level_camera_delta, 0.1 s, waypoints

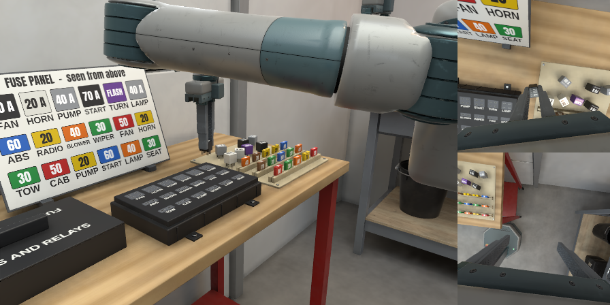R 451 57 1204, 0 100 0, 65 0 76, 128. L -58 275 936, 0 100 1, 40 -1 92, 21. Base. Camera 1212, 0 31 95, 100 -1 0

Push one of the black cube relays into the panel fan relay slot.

R500500500500500500500 L469488435499468499479 B500500500
